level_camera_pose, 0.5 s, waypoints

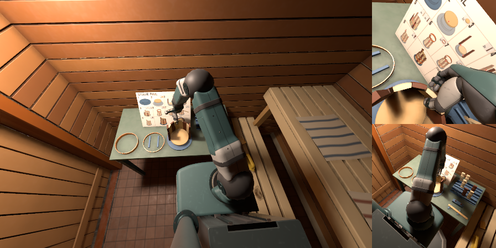R -73 802 528, 10 91 -41, -28 42 86, 29, tips 15 25 124, 24 69 125, 7 69 125. Base. Head -4 58. Camera 1744, 0 85 53, 100 0 0
R482701382510591459472542586029t500500500i500500500m500500500 B500500500 E500500

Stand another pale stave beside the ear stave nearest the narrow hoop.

R483685382509590458475543587030m500501500
